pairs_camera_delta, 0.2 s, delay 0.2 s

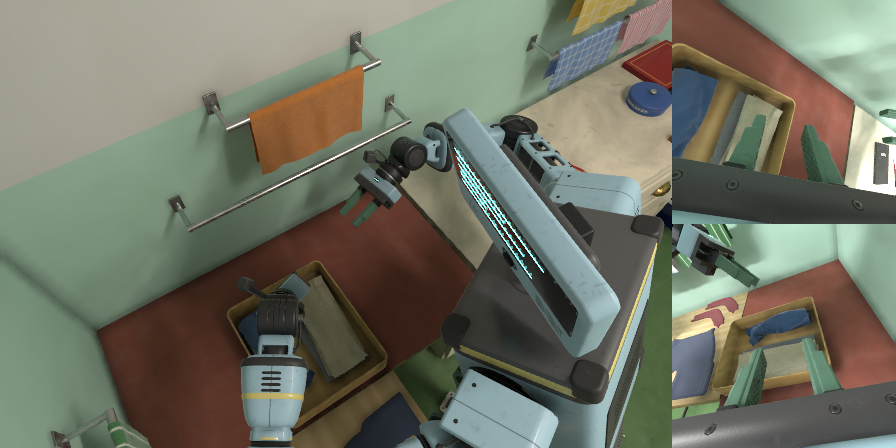R 36 -19 1170, -68 74 3, -59 -57 57, 41. L -109 140 1078, -2 -16 99, 69 -71 -10, 40. Base. Camera 1220, -3 -55 -83

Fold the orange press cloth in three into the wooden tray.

R: position x=+25 y=-49 z=-17 rotation rx=-0.5 ry=+0.1 rz=+8.6 | L: position x=-19 y=-39 z=-23 rotation rx=+10.5 ry=-3.3 rz=+12.1 | base forward=+0 left=+0 turn_left=+0.0
